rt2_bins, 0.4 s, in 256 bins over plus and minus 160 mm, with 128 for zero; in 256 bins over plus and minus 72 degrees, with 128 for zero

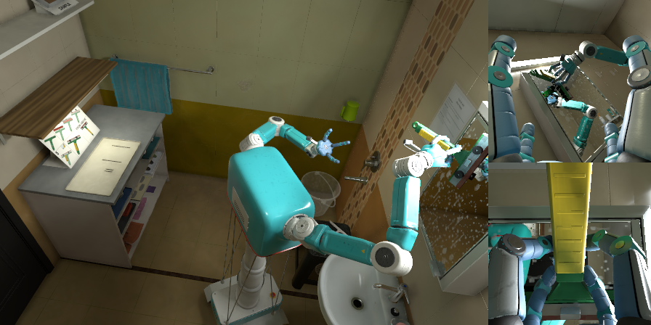R 491 -330 903, 99 13 2, 8 -70 71, 38, tips 0 -25 121, 25 0 122, 0 26 122, -26 0 121. L 335 27 665, -11 -70 70, -99 6 -9, 126, tips 0 73 123, 73 0 123, 0 -73 123, -73 0 123. Base. Camera -512 -802 1541, 32 66 -68, 92 -37 7

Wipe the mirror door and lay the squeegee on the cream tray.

0 137 144 128 128 128 128 208 128 128 128 128 128 128 128 128 128 128 128 128 128 128 128 128 128 128 0 128 128 128 128 128 128 128 128 128 128 128 128 128 128 128
